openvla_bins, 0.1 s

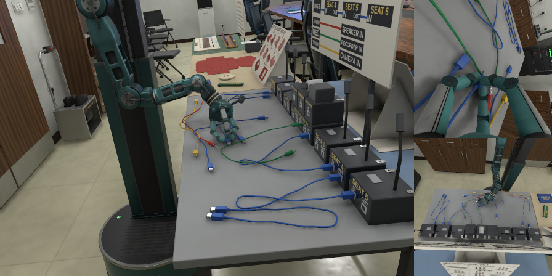R 72 -4 1125, 19 83 -52, -85 -12 -51, 5, tips 0 -14 152, 2 1 145, -14 8 152. Base. Camera 508, -10 -90 -43

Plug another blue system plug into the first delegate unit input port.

135 122 126 128 120 124 0 128 128 128 128 128 128 128 128 128 128 128 128
